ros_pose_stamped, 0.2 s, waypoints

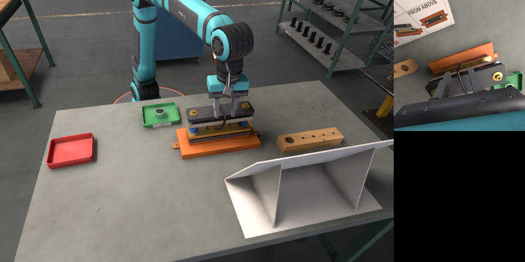R 661 427 170, 0 0 -100, 19 -98 0, 40. Camera 1274 381 668, -72 -5 -69, -8 100 1
pose: {position: {x: 0.6607, y: 0.4266, z: 0.1705}, orientation: {x: -0.995, y: -0.096, z: -0.001, w: 0.002}}
gripper: {position: 0.0397}

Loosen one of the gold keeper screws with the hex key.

pose: {position: {x: 0.6607, y: 0.4266, z: 0.1485}, orientation: {x: -0.992, y: -0.127, z: 0.000, w: 0.002}}
